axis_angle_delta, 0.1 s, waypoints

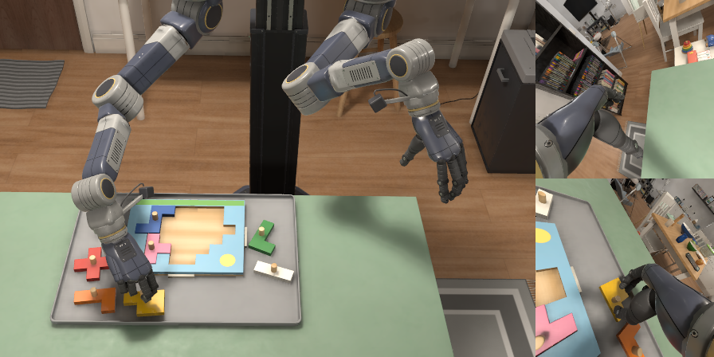R 650 -308 855, 0 0 -100, 79 61 0, 34, tips 15 22 124, 24 71 125, 6 71 125, -10 40 66, -22 40 59. L 573 271 1119, 0 0 -100, -82 -57 0, 96, tips 15 12 123, 21 -106 124, 4 -106 125, -13 -107 122, -28 -104 102. Base. Camera 1437 -70 1990, -70 2 -71, 1 100 3

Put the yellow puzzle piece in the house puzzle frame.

right position: 0.0 0.0 -0.4; rotation: -0.62 -0.12 -0.77 0.1; gripper: 2.9; thumb: 0.0 0.4 0.0; index: 0.0 -0.4 0.0; middle: 0.0 -0.4 0.0; ring: 0.0 0.0 0.0; little: 0.0 0.0 -0.1
left position: 0.0 0.0 -0.1; rotation: -0.39 -0.15 -0.91 0.8
base: 0.0 0.0 0.0
